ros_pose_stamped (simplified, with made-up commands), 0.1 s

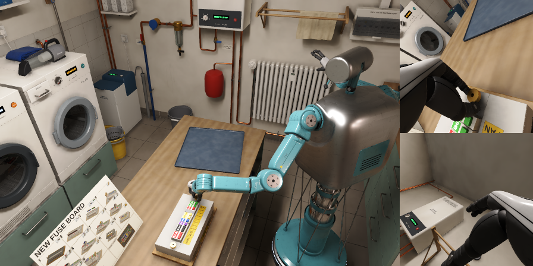R 529 -257 1294, 97 -11 -22, 25 32 91, 96, tips 15 -12 123, 21 106 124, 4 106 125. L 137 732 936, 0 1 -100, -99 -13 0, 10, tips 17 -29 124, 15 -64 125, 7 -45 62. Base. Camera -770 1082 2014, 75 -32 -58, -41 -91 -3
right_pose: {position: {x: 0.5286, y: -0.2568, z: 1.2944}, orientation: {x: 0.484, y: 0.614, z: 0.326, w: 0.532}}
right_gripper: {position: 0.0960}
right_thumb: {thumb_x: 0.0151, thumb_y: -0.0121, thumb_z: 0.1231}
right_index: {index_x: 0.0212, index_y: 0.1057, index_z: 0.1242}
right_middle: {middle_x: 0.0041, middle_y: 0.1064, middle_z: 0.1253}
left_pose: {position: {x: 0.1368, y: 0.7321, z: 0.9361}, orientation: {x: -0.753, y: 0.658, z: 0.004, w: 0.006}}
left_gripper: {position: 0.0102}
left_thumb: {thumb_x: 0.0172, thumb_y: -0.0292, thumb_z: 0.1239}
left_index: {index_x: 0.0152, index_y: -0.0636, index_z: 0.1254}
left_middle: {middle_x: 0.0068, middle_y: -0.0453, middle_z: 0.0622}
base: {forward: 0.0000, left: 0.0000, turn_left: 0.000}

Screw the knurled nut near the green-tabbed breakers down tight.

right_pose: {position: {x: 0.5286, y: -0.2570, z: 1.2944}, orientation: {x: 0.484, y: 0.614, z: 0.326, w: 0.532}}
right_thumb: {thumb_x: 0.0150, thumb_y: -0.0120, thumb_z: 0.1231}
right_index: {index_x: 0.0212, index_y: 0.1056, index_z: 0.1243}
right_middle: {middle_x: 0.0040, middle_y: 0.1063, middle_z: 0.1253}
left_pose: {position: {x: 0.1368, y: 0.7323, z: 0.9360}, orientation: {x: -0.753, y: 0.658, z: 0.004, w: 0.006}}
left_gripper: {position: 0.0222}
left_thumb: {thumb_x: 0.0161, thumb_y: -0.0206, thumb_z: 0.1239}
left_index: {index_x: 0.0152, index_y: -0.0741, index_z: 0.1249}
left_middle: {middle_x: 0.0068, middle_y: -0.0443, middle_z: 0.0667}
base: {forward: 0.0000, left: 0.0001, turn_left: 0.000}
